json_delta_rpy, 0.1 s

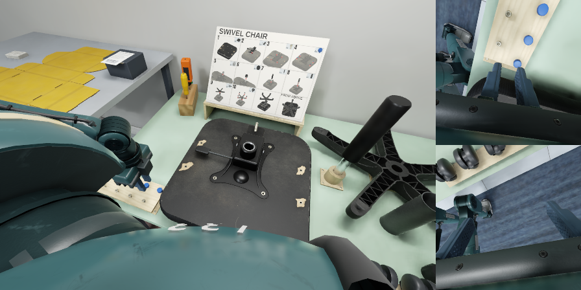R 268 -422 250, -1 0 -100, 0 -100 0, 110. L 220 379 101, 0 0 -100, 94 33 0, 22. Base. Head 32 48. Camera 96 41 586, 57 35 -74, 52 -85 0

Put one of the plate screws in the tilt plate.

{"left": {"position": {"x": -7.5, "y": 2.6, "z": -14.9}, "rotation": {"roll": 0.2, "pitch": 0.1, "yaw": -2.1}}}
